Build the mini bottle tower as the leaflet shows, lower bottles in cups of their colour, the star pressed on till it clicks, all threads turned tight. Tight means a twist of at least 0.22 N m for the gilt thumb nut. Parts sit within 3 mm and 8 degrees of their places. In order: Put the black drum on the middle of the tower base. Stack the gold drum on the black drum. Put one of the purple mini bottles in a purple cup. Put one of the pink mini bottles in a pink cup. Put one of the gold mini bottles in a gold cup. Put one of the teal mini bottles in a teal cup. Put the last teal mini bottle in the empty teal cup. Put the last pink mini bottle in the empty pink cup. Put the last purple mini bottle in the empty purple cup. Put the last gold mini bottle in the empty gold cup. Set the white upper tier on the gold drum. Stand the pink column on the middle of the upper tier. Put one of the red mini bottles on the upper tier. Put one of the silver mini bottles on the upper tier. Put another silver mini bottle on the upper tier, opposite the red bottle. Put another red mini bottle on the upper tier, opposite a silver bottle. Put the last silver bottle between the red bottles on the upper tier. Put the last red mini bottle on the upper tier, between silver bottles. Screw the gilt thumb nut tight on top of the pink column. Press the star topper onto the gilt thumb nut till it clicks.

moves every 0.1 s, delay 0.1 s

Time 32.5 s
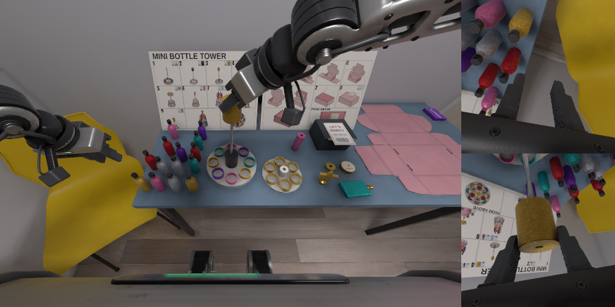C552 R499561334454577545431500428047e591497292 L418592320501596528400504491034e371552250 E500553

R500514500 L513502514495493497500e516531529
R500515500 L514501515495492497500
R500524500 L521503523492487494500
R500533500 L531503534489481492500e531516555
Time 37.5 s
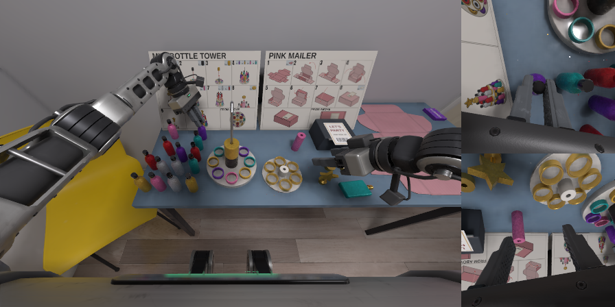C552 R564592318473579555410500456061e627535236 L471606369539591483460500408014e430557309 E500553

L501488499500501500500
L506485497500503500500
L512486493500506500500
L524489486500510500500
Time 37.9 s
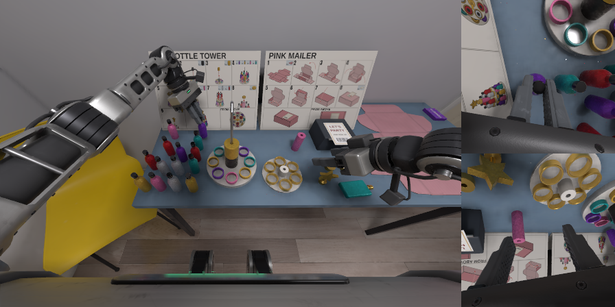C552 R564592318473579555410500456061e627535236 L473601368538591482457500410014e430556309 E500553

L536490479499513500500
L543492475499514500500
L544491475500515500500
L544491475500515500500
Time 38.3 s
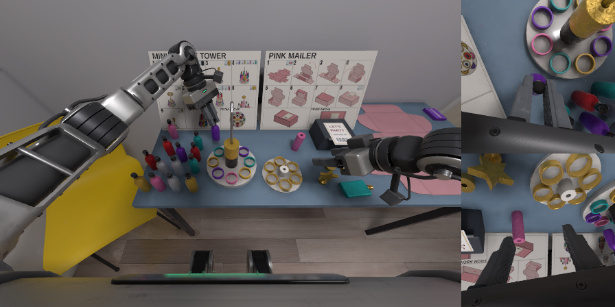C552 R564592318473579555410500456061e627535236 L490597358533591474438500421014e436556310 E500553

L544491475500515500500e527500501
L542492476500514499500e528501500
L538493478500513499500
L527497484500510500500
